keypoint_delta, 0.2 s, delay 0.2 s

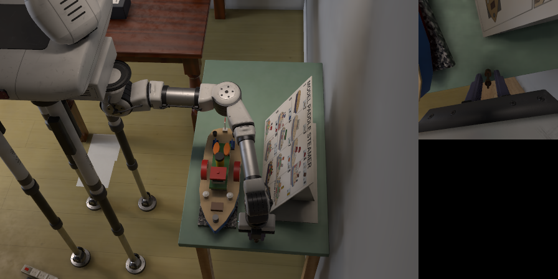R 49 1494 678, 0 100 1, 100 0 -10, 27. Base. Camera 1528, -6 81 58, 100 7 0

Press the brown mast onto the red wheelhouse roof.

R500518500500499500500499500 B500500500
